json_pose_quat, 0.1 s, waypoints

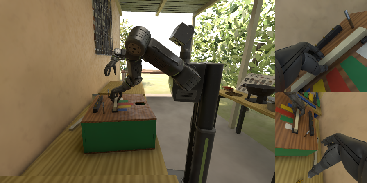R 595 -184 1174, 0 -1 -100, 35 94 -1, 81, tips 13 -10 103, 18 89 104, 3 90 105, -11 90 102, -24 88 86. L 485 97 1040, 19 2 -98, -96 -19 -19, 12, tips 14 -24 105, 20 -49 105, 5 -48 104, -8 -36 47, -18 -35 43. Base. Camera 238 896 1318, 12 -96 -25, -99 -13 2
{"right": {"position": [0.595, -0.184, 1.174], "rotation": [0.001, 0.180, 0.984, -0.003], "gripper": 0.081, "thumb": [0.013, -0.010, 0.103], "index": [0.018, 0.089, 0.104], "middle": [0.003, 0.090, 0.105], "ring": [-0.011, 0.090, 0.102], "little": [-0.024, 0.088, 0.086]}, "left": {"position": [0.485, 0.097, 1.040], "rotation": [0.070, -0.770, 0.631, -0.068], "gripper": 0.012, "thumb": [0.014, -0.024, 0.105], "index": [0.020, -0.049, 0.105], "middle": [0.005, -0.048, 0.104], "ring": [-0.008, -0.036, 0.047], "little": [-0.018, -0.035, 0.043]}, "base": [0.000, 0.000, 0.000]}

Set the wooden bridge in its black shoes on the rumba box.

{"right": {"position": [0.596, -0.184, 1.173], "rotation": [0.001, 0.180, 0.984, 0.001]}, "left": {"position": [0.483, 0.096, 1.035], "rotation": [0.044, -0.772, 0.633, -0.045], "gripper": 0.000, "thumb": [0.016, -0.048, 0.095], "index": [0.018, -0.038, 0.100], "middle": [0.004, -0.037, 0.099], "ring": [-0.008, -0.036, 0.046], "little": [-0.018, -0.034, 0.044]}}
